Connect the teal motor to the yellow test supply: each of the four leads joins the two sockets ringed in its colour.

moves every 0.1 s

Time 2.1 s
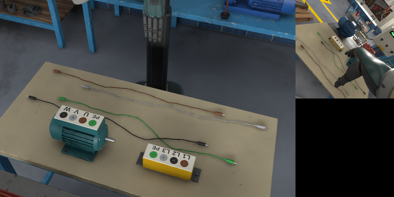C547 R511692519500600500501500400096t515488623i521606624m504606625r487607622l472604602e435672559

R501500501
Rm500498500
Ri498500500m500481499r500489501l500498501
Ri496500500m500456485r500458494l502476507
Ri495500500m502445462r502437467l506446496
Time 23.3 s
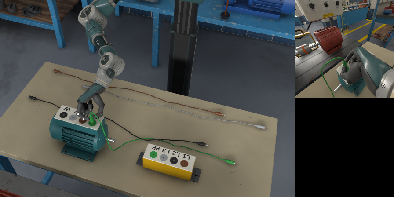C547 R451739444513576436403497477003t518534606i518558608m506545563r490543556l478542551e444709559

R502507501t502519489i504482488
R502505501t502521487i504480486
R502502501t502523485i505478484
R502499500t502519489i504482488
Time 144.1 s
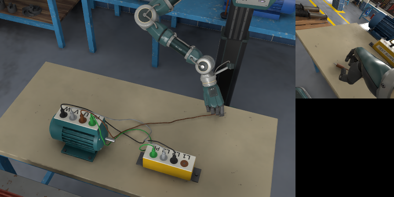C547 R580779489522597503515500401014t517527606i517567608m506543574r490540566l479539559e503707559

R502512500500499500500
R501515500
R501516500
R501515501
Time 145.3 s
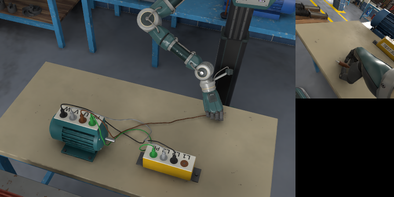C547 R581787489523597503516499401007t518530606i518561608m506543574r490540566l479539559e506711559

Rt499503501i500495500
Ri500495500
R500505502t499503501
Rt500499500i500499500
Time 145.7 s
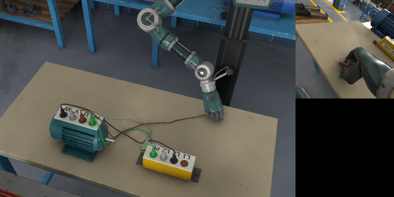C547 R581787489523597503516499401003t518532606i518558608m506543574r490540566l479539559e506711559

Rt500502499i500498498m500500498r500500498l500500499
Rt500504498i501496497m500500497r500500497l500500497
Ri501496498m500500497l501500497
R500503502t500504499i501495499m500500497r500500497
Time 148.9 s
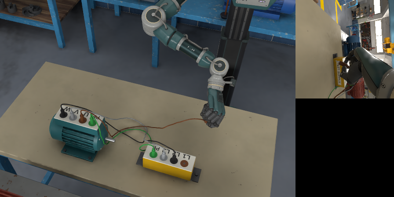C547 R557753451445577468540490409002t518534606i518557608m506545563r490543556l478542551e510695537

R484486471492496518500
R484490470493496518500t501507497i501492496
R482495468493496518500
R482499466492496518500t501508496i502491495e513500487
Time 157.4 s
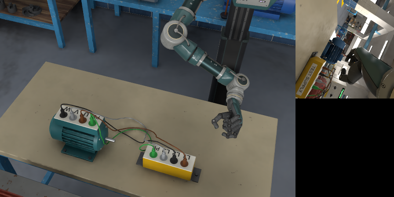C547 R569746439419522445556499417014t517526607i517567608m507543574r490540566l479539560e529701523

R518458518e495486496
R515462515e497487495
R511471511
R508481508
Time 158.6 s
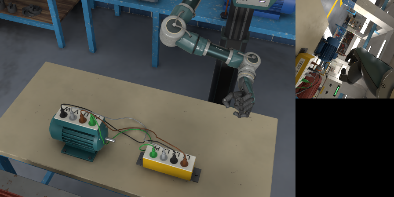C547 R575728446419521445556499417014t517526607i517567608m507543574r490540566l479539560e527696521

hold
hold
hold
hold
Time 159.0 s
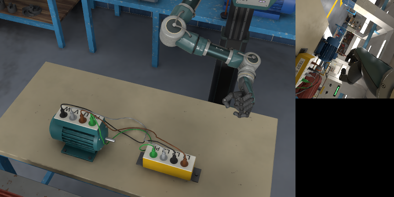C547 R575728446419521445556499417014t517526607i517567608m507543574r490540566l479539560e527696521

done
